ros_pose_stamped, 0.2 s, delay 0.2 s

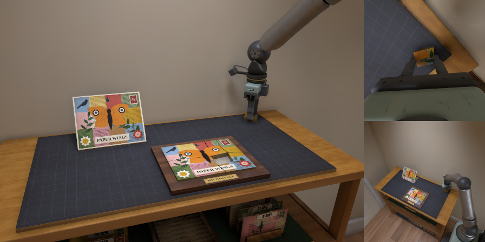R 385 -361 35, 0 0 -100, -70 -72 0, 48. Base. Camera 942 545 449, -28 -87 -40, -95 30 1
pose: {position: {x: 0.3849, y: -0.3614, z: 0.0347}, orientation: {x: -0.927, y: 0.375, z: 0.000, w: 0.002}}
gripper: {position: 0.0482}
base: {forward: 0.0000, left: 0.0000, turn_left: 0.000}

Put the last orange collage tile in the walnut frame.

pose: {position: {x: 0.3868, y: -0.3591, z: 0.0524}, orientation: {x: -0.925, y: 0.379, z: 0.001, w: 0.002}}
gripper: {position: 0.0452}
